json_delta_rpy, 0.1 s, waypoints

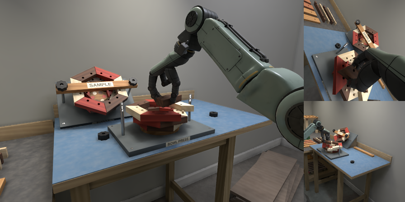R 437 305 162, 17 -7 -98, 43 90 1, 38, tips 19 27 148, 31 84 150, 9 85 150, -13 51 67. Base. Camera -153 251 281, 96 17 -22, 17 -99 -1

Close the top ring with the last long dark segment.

{"arm": {"position": {"x": 12.2, "y": -34.9, "z": -8.1}, "rotation": {"roll": -0.3, "pitch": 0.0, "yaw": 0.1}, "grip": 0.21, "thumb": {"thumb_x": 4.1, "thumb_y": 39.8, "thumb_z": -14.2}, "index": {"index_x": -2.7, "index_y": -21.5, "index_z": -6.2}, "middle": {"middle_x": -1.3, "middle_y": -20.1, "middle_z": -7.3}, "ring": {"ring_x": 0.0, "ring_y": 0.0, "ring_z": -0.1}}, "base": {"forward": -0.2, "left": 0.0, "turn_left": 0.0}}
